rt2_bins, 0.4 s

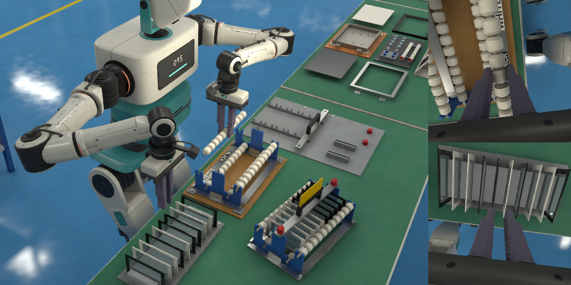R 340 -355 174, 0 0 -100, 0 -100 0, 15. L 295 60 140, 0 1 -100, -100 0 0, 23. Base. Camera 937 -1163 1116, -39 70 -60, 86 51 3

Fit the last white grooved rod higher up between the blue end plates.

0 128 128 128 128 128 128 225 128 107 107 128 128 128 255 128 128 128
